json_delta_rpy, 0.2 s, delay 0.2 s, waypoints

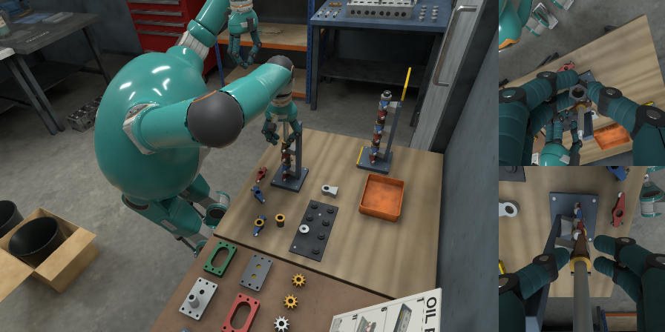R 399 -105 197, 0 13 -99, -97 24 3, 22, tips 0 -20 146, 12 19 146, -12 19 146. L 295 58 371, -2 0 -100, 76 65 -1, 7, tips 0 12 145, 12 -11 145, -12 -13 147. Base. Camera 431 -844 780, -14 72 -68, 99 9 -10

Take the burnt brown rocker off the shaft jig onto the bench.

{"right": {"position": {"x": 1.8, "y": 3.6, "z": -12.4}, "rotation": {"roll": 0.2, "pitch": -0.1, "yaw": -0.2}, "thumb": {"thumb_x": 0.0, "thumb_y": 0.6, "thumb_z": -0.5}, "index": {"index_x": 0.0, "index_y": -0.4, "index_z": -0.1}, "middle": {"middle_x": 0.0, "middle_y": 0.0, "middle_z": -0.1}}, "left": {"position": {"x": -0.5, "y": -0.5, "z": -0.4}, "rotation": {"roll": 0.0, "pitch": 0.0, "yaw": -0.2}, "grip": 0.00, "thumb": {"thumb_x": 0.0, "thumb_y": -6.0, "thumb_z": -2.3}, "index": {"index_x": 0.0, "index_y": 4.6, "index_z": -1.4}, "middle": {"middle_x": 0.0, "middle_y": 5.0, "middle_z": -2.0}}, "base": {"forward": -0.1, "left": 0.0, "turn_left": 0.0}}
